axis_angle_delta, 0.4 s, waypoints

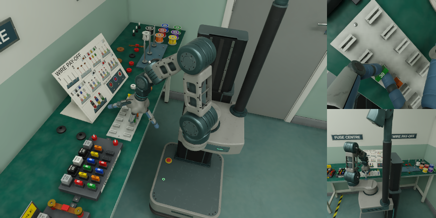R 117 -341 42, 0 -27 -96, -100 0 0, 6, tips 0 -12 158, 124 0 138, 0 13 159, -124 0 138. Base. Camera 839 -46 869, -70 -14 -70, -24 97 5

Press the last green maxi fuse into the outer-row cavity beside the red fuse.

position: 2.9 -0.3 5.6; rotation: 0.33 0.94 -0.08 0.5; gripper: 0.0; thumb: 0.0 2.6 -1.9; index: -0.8 0.0 0.6; middle: 0.0 -4.0 -3.2; ring: 0.7 0.0 0.6
